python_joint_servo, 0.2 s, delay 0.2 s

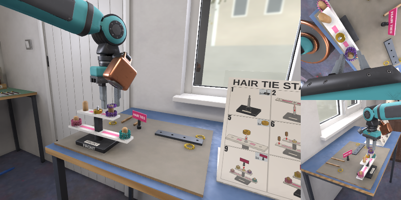R joints 26 -5 109 0 76 87, 542 -233 925, 0 0 -100, 92 -40 0, 37. Camera 124 -531 1059, 91 35 -23, 36 -93 3
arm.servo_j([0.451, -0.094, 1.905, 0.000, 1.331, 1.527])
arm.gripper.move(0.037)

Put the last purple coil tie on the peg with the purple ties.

arm.servo_j([0.451, -0.093, 1.924, -0.001, 1.308, 1.527])
arm.gripper.move(0.032)
